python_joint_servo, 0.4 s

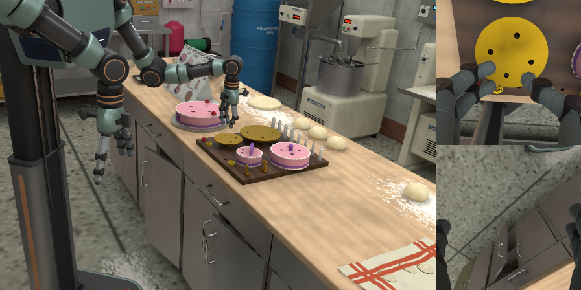R joints -28 119 131 -88 51 137, 360 -359 267, 0 0 -100, 0 100 0, 126, tips 0 -75 146, 12 74 147, -12 74 147. L joints 19 20 86 18 -106 129, 505 372 122, -2 3 -100, 65 -76 -3, 27, tips 0 22 145, 12 -22 147, -12 -21 147. Torso joints 928. Base. Camera 766 -1165 727, -17 89 -41, 97 22 6
right.servo_j([-0.483, 2.072, 2.278, -1.543, 0.890, 2.395])
right.gripper.move(0.126)
right.move_thumb(0.000, -0.075, 0.146)
right.move_index(0.012, 0.074, 0.147)
right.move_middle(-0.012, 0.074, 0.147)
left.servo_j([0.324, 0.353, 1.510, 0.316, -1.851, 2.249])
left.gripper.move(0.027)
left.move_thumb(0.000, 0.022, 0.145)
left.move_index(0.012, -0.022, 0.147)
left.move_middle(-0.012, -0.021, 0.147)
torso.move(0.928)
base.move(0.000, 0.000, 0.000)

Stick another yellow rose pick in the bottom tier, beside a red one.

right.servo_j([-0.482, 2.070, 2.278, -1.544, 0.891, 2.394])
left.servo_j([0.397, 0.087, 1.426, 0.058, -1.834, 2.261])
left.move_thumb(0.000, 0.023, 0.145)
left.move_index(0.012, -0.021, 0.147)
left.move_middle(-0.012, -0.021, 0.146)
